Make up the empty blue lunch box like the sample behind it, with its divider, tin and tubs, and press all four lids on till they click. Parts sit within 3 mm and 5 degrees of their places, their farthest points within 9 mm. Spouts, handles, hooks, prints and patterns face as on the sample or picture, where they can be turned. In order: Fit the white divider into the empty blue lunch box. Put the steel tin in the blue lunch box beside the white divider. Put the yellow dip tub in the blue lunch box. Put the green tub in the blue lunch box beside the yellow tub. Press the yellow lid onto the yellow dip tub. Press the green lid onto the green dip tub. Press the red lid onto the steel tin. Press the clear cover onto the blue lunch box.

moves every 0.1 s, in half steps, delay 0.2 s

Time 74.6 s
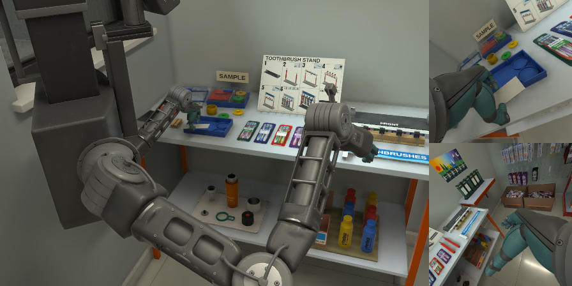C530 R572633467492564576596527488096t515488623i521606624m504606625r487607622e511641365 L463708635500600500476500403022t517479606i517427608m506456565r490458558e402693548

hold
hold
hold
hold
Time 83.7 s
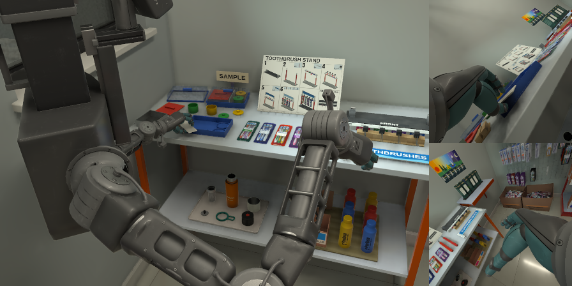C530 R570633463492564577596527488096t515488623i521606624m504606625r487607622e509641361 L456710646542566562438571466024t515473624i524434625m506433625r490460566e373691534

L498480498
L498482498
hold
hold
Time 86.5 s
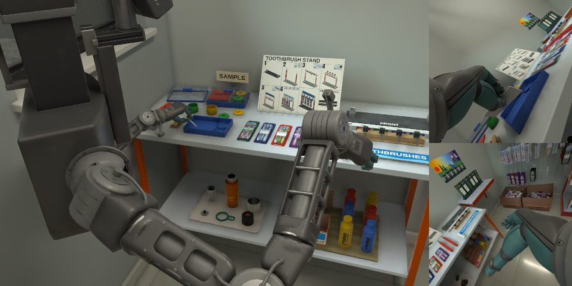C530 R570633463492564577596527488096t515488623i521606624m504606625r487607622e509641361 L457699646541569559431566471000t515462624i524448626m506448625r490460560e372690536

L532498509498528525500
L532500509498528525500r500499498
L532500509498526525500
L532500507496526525500
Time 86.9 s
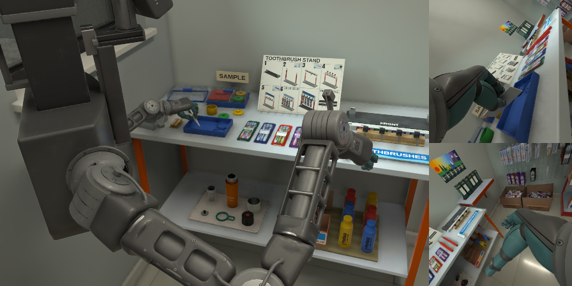C530 R570633463492564577596527488096t515488623i521606624m504606625r487607622e509641361 L464698648539577550416552484000t515462624i524448626m506448625r490459557e371684549

L532500507498526525500
L532500509498526525500
L534500509498526525500
L534498509496526525500
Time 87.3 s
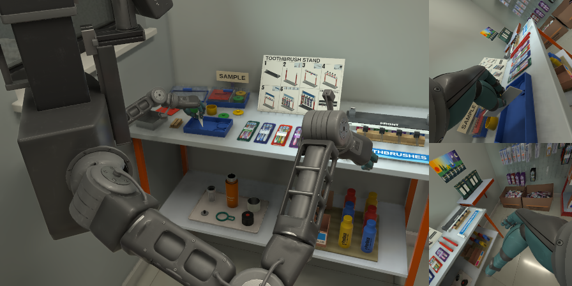C530 R570633464492564577596527488096t515488623i521606624m504606625r487607622e509641361 L470699649533585542407536500000t515462624i524448626m506448625r490458556e372677563

L534500507496528525500
L534500507498528525500
L532500507498524523500
L525500506499520520500
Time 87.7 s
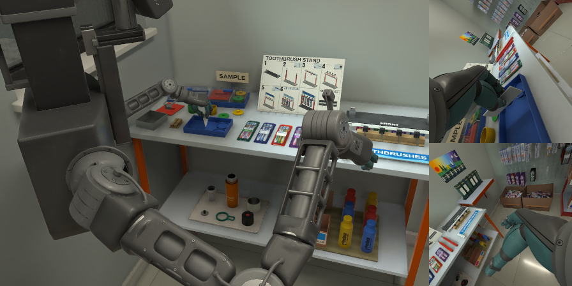C530 R570633464492564577596527488096t515488623i521606624m504606625r487607622e509641361 L477699651524591534403519518000t515462624i524448626m506448625r490458556e379668576

L519500505499516516500
L511500502
hold
hold
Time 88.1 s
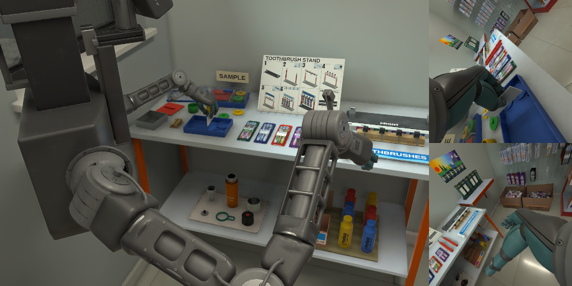C530 R570633464492564577596527488096t515488623i521606624m504606625r487607622e509641361 L481699652516594531405507530000t515462624i524448626m506448625r490458556e388660584

hold
L502504500500502500500
L502510498502504500500
L499516496502504500500
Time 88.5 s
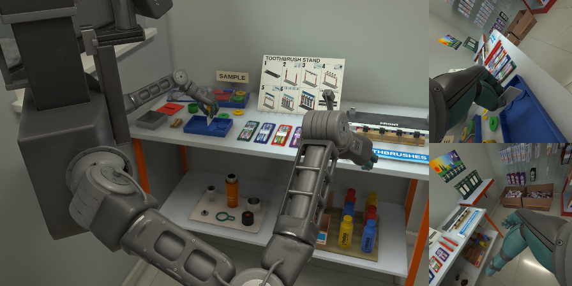C530 R570633463492564577596527488096t515488623i521606624m504606625r487607622e509641361 L481699652516594531405507530000t515462624i524448626m506448625r490458556e389660584

L499516496
L500520498500502500500
L500524500
L500526500
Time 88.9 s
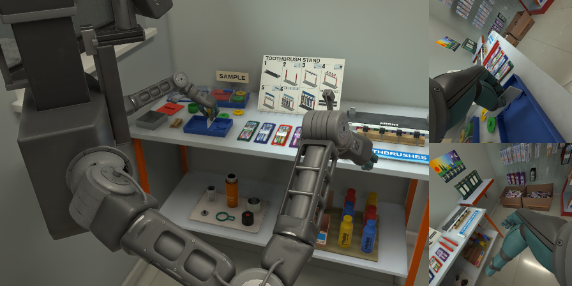C530 R570633463492564577596527488096t515488623i521606624m504606625r487607622e509641361 L481702651517594531406506533000t515462624i524448626m506448625r490458556e389661584

L500526500
L498532500
L498536498
L497542496
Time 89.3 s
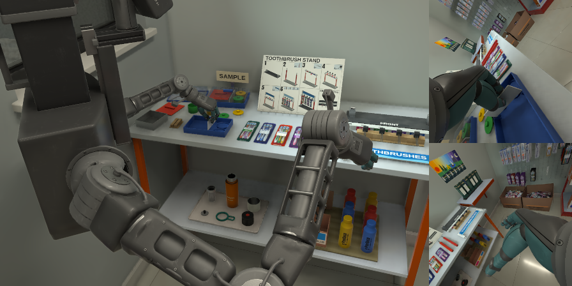C530 R571633464492564577596527488096t515488623i521606624m504606625r487607622e509641361 L482706652518593531406507533000t515461624i524448626m506448625r490458556e390662583

L497542494
L497536492
L497526492
L497516492
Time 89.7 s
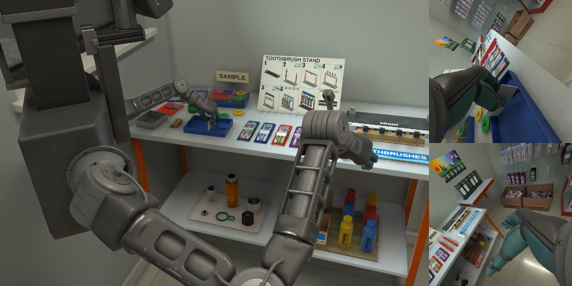C530 R571633464492564577596527488096t515488623i521606624m504606625r487607622e509641361 L482709652518593532406507533000t513461624i524448626m506448624r490458556e391663582

L497508492t504492498r500499500
L497502494
L497496494
hold
